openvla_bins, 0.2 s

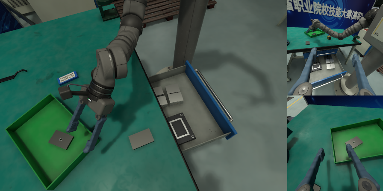R -194 128 476, -45 84 30, -74 -54 41, 78. L 440 -285 427, -92 12 37, 10 -86 51, 124. Camera 1351, -8 -51 -85

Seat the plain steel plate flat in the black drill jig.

165 127 128 132 141 147 153 128 128 128 128 128 128 255
